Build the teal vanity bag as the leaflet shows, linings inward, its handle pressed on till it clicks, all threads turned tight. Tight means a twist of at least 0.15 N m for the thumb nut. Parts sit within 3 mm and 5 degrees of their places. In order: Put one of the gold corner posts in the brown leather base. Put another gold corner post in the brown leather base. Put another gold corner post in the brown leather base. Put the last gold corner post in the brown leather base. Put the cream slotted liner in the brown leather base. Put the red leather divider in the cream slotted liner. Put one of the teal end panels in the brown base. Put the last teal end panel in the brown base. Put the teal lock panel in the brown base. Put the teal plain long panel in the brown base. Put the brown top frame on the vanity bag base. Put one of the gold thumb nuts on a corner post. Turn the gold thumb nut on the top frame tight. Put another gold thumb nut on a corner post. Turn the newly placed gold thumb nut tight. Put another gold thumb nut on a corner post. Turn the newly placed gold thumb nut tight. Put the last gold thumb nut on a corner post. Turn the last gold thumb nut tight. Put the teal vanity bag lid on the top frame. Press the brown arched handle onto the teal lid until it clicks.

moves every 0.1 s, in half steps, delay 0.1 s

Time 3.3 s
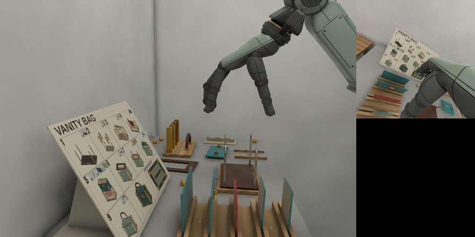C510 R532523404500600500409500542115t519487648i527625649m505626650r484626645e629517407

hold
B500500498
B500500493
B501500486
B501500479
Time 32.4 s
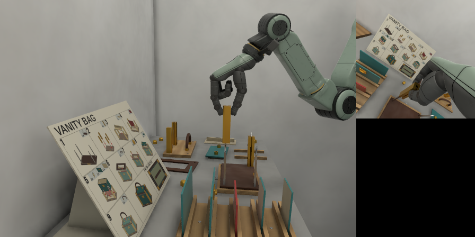C510 R533531447500600500402500520007t520536648i521571650m509554576r487551567e625529467

R500506502
R500506502
R500508500
R500510500
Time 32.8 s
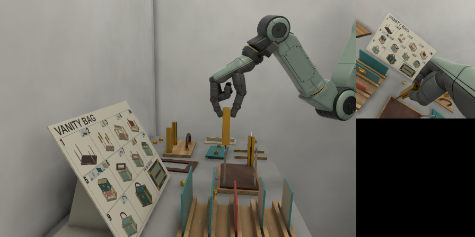C510 R533532447500600500402500520007t520536648i521571650m509554576r487551567e626530468

R500508500
R500508500
hold
Rt503515496
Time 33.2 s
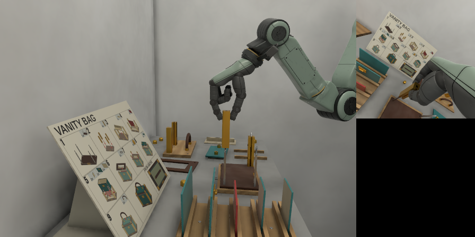C510 R533535447500600500402500520007t520536648i521571650m509554576r487551567e627530468

hold
hold
R502508500
R502518500
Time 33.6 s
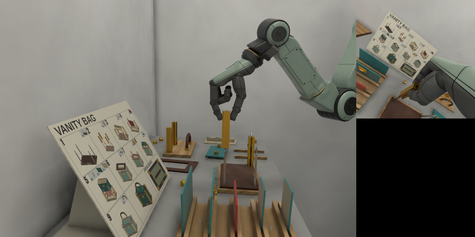C510 R533535447500600500402500520007t521536648i521571650m509554576r487551567e627530468

R500534500
R500546500
R500554500
R500558500
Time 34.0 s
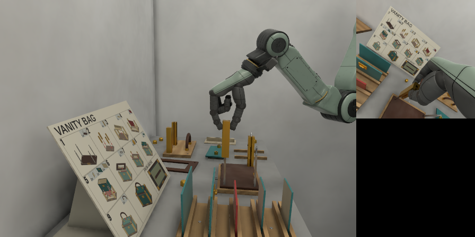C510 R533543447500600500402500520007t521536648i521571650m509554576r487551567e630532469

R500560500
R500560502
R500554502
R502550500
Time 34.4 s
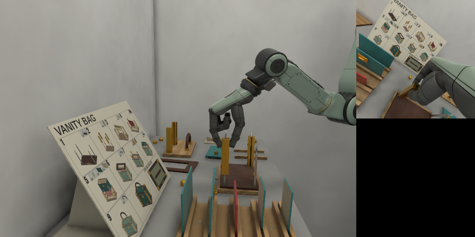C510 R533557447500600500402500520007t521536648i521571650m509554576r487551567e636535471

R502536500
R500524500
R500512500
hold
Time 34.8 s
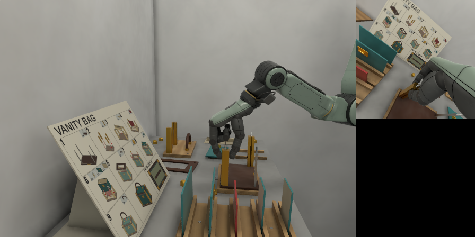C510 R533564447500600500402500520007t521536648i521571650m509554576r487551567e639536473

hold
Rt500508498i501493498
Rt500501500i500499500
Rt500499500i500501500
hold
Rt500499500i500501500
Rt500499500
Rt500495500i499505500m500500501r500500501
Rt500492500i499512499m500500502r500498506
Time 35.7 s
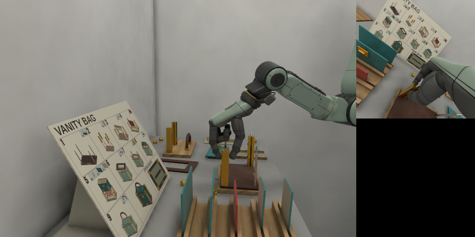C510 R533564447500600500402500520012t520532649i521574650m509554576r487551567e640536473

Ri499510500m500499509
Rt499497500m500499506r500499506
Rt499501500m499500507r500499507
Rm499500506r500499506
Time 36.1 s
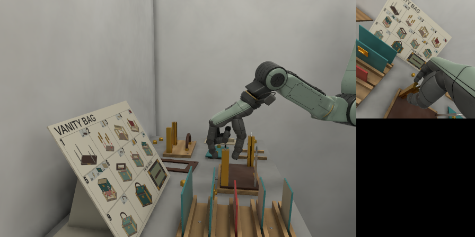C510 R533564447500600500402500520023t520526649i520584650m509552583r487549574e640536473

R500496500t500501500m500500506
R500488500m500500503
R500474500m500500502r500500501
R500460500
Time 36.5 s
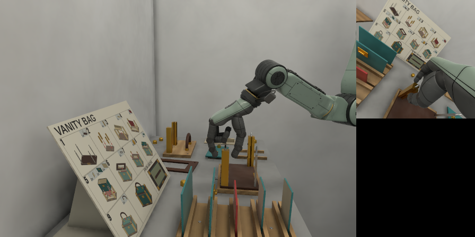C510 R533561447500600500402500520022t520528649i520585650m508552589r487548579e639535472

R498448502
R499442504
R486454525498498498500
R469480561496498499500
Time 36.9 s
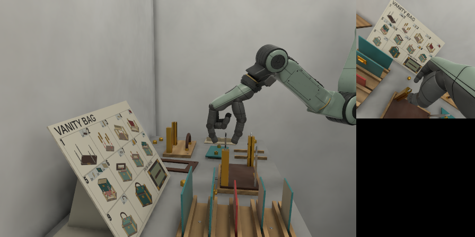C510 R532550449500600499402500520022t520528649i520585650m508552589r487548580e634534472

R456498588496500501500
R451504597494502501500
R453506596494502501500
R455506596496500503500
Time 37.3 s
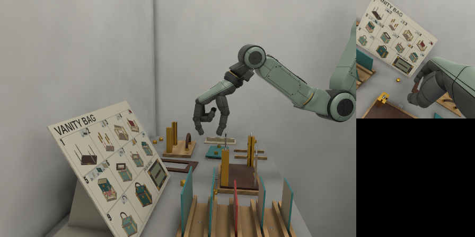C510 R522550469500600495402501520022t520528649i520585650m508552589r487548580e628532479

R453506596496500503500
R453506596494502503500
R453504594494502503500
R453506594496500501500
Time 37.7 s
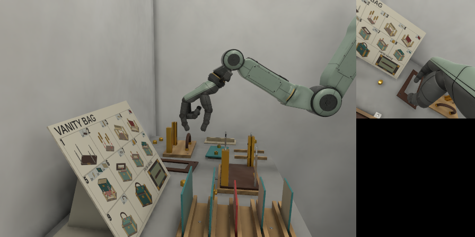C510 R512552488499600491402501520022t520528649i520585650m508552589r487548580e623530485

R453506594496500501500
R453506594496502503500
R453506594496502503500
R453504596494500503500
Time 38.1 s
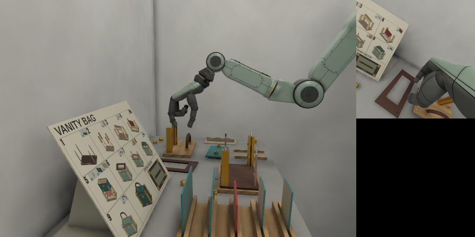C510 R500553512499599487402501520022t520528649i520585650m508552589r487548580e611522497

R453504594494500503500
R456506588496502503500
R463504572498502502500
R475502550
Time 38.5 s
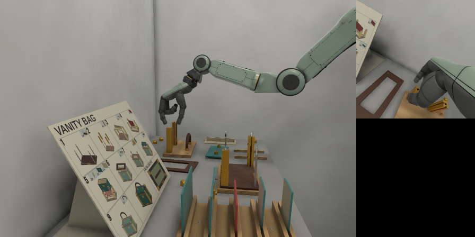C510 R491554531498599483402501521022t520528649i520585650m508552589r487548580e602512508

R486500525500500502500
R495500507
hold
hold
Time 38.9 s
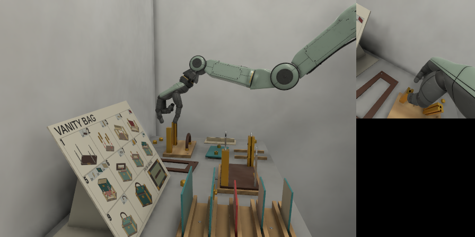C510 R489554534497598483402501520022t520528649i520585650m508552589r487548580e600509511

hold
hold
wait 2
R502514500
R504528499500502500500
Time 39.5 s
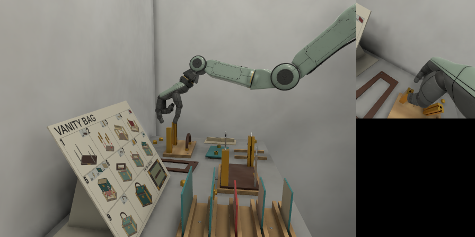C510 R489555534497599483402500521022t520528649i520585650m508552589r487548580e600510510

R502534502
R500534500
R502534500
R502532500
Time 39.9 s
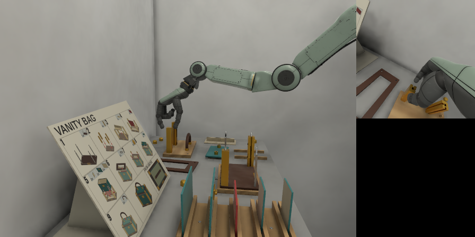C510 R489561534497599483402501521022t520528649i520585650m508552589r487548580e601510510

R500518500
R500506500
hold
hold
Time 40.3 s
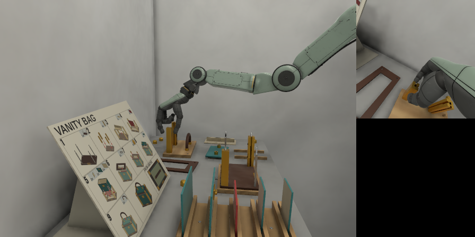C510 R489566534497599483402500521022t520528649i520585650m508552589r487548580e601511510

Rt500502500i500497500
Rt500505500i500494500
Ri500494500
Rt500504500i501494500
Rt500504500i501494500
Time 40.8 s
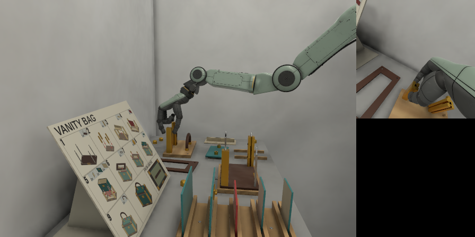C510 R489566534497599483402500521014t520532649i520579650m508552589r487548580e601511510

Rt500504500i501494500
Rt499504500i500494500
Rt499504500i500494500
Rt500503499i500496499
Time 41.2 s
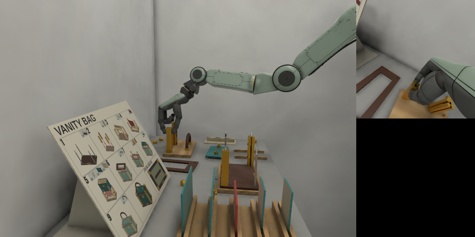C510 R489566534497599483402500521008t519535649i521573651m508552589r487548580e601511510

Rt501509498i501491497m500500497r500500497
Rt502515496i502486495m500500496r500500496
Rt502516496i502486495
R500496500t502517495i503484495m500500496r500500496
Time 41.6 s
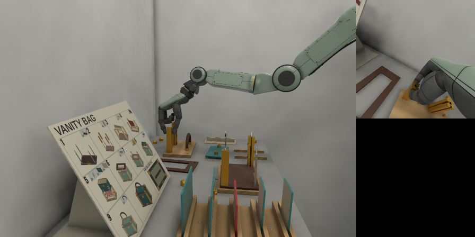C510 R489566534497599483402501521007t519536649i521572650m508552586r487548576e601511510

R500486500m500500496
R500474500m500500496r500500497
R503458495m500500496r500501497
R510446488
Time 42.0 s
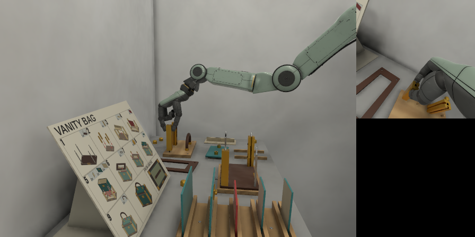C510 R489560534497599483402500521006t519537648i522572651m508553581r487549572e602511510

R527454462m500500496r500501497
R545468438
R555476424m500501497r500501497
R558474420
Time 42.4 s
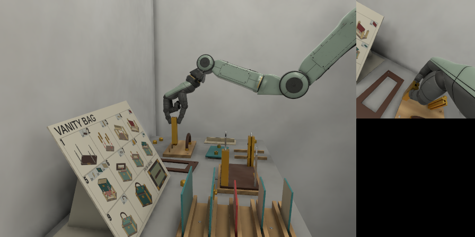C510 R498552522496599484402500522006t519537648i522572651m508553577r487550569e609519503

R558474420
R558476420498498498500m500501499r500501499
R558476418
R558474418
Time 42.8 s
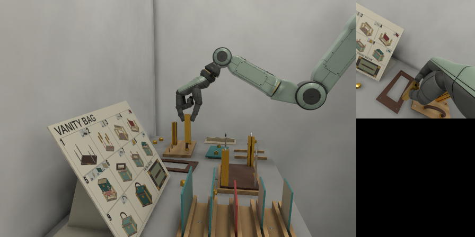C510 R509547507496599483402499521007t519537648i522572651m508554576r487551567e617526496

R558474418
R558474418
R558474420
R558474420
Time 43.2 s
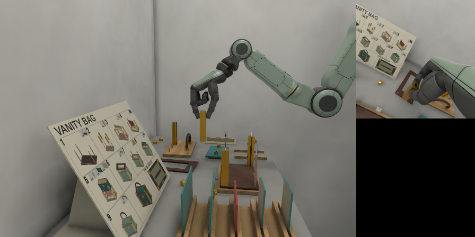C510 R522541489496599483402499521007t519537648i522572651m508554576r487551567e626531489

R558476418t503515496
R558474418
R560474417
R558474418
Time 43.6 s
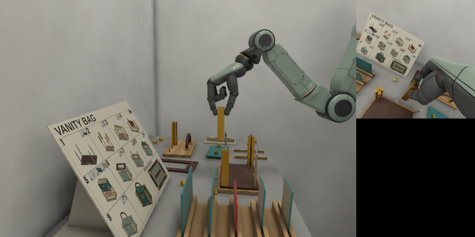C510 R537534469496599483402499521007t520537649i522572651m508554576r487551567e635535481

R558474418
R558474418
R558476420
R555480424
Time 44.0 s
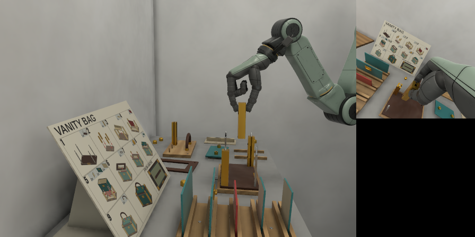C510 R550528451496598483402500521007t520537649i522572651m508554576r487551567e639536475

R539500446
R518524474
R504524491
hold
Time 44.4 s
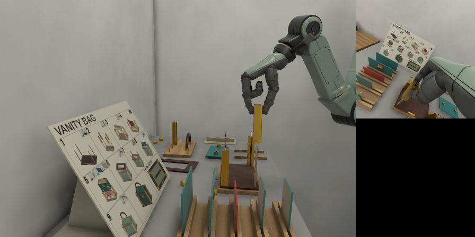C510 R555530443497599483402500521007t520537649i522572651m508554576r487551567e642536473

hold
hold
hold
hold
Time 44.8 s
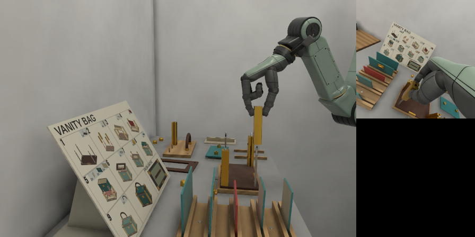C510 R555531443497598483402500521007t520537649i522572651m508554576r487551567e643537473

hold
R500504500
R502506500500500502500
R502508500501500504500
R502508502
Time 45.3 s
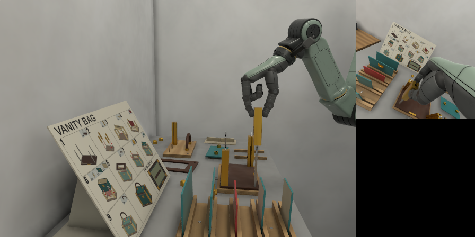C510 R555532443496598483402499521007t520537649i522572651m508554576r487551567e644537473

R502508502
R500508500
R500510500
R500510500
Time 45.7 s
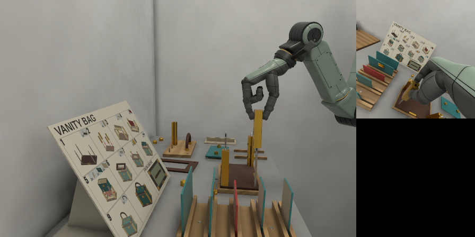C510 R555534443495598483402499521007t520537649i522572651m508554576r487551567e646538474

hold
hold
hold
R500508500
R500518500
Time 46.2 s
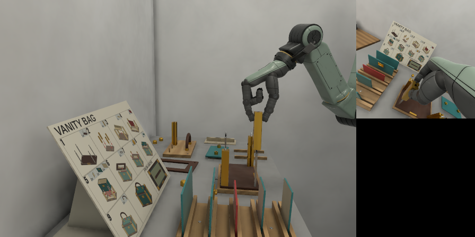C510 R555535443495598483402499521007t520537649i522572651m508554576r487551567e647538475

R502532500
R500546500
R500556500
R500558500500500502500
